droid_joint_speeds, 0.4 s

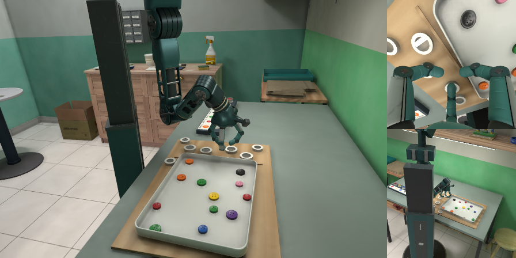R joints 65 -6 137 39 -109 134, 244 -196 71, 1 1 -100, -100 -4 -1, 34, tips 0 -25 136, 22 13 137, -21 12 137. Torso joints 749. Base. Camera -19 -975 509, 17 90 -41, 98 -21 -4

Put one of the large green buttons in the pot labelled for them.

[0.79, 0.27, -0.30, 0.16, -0.17, -0.26, 0.77, 0.000, 0.000, 0.000, 0.000, 0.000, 0.000, 0.000, 0.000, 0.000, 0.000, 0.000, 0.000, 0.000]
